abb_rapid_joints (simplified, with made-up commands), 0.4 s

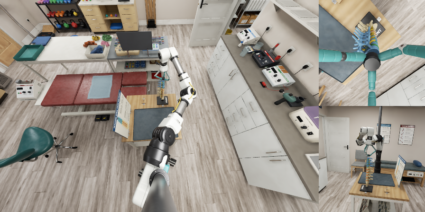R joints -53 73 86 71 -114 115 -81, 220 -780 1204, -2 -2 -100, -78 -63 3, 24, tips 0 -17 166, 16 10 167, -16 10 167. Torso joints 524. Base. Head -69 61. Camera -6 -76 2030, 17 -44 -88, -94 -35 0
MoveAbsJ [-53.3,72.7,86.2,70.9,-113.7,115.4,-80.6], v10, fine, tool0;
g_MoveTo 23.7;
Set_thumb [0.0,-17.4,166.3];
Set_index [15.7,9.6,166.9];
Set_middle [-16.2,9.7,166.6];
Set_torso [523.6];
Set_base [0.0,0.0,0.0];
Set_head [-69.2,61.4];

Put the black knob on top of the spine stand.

MoveAbsJ [-53.4,72.2,85.0,71.2,-113.3,114.2,-80.4], v20, fine, tool0;
g_MoveTo 8.9;
Set_thumb [0.0,-9.7,162.6];
Set_index [3.7,2.6,160.0];
Set_middle [-5.7,3.1,160.6];
Set_base [0.1,0.0,0.0];
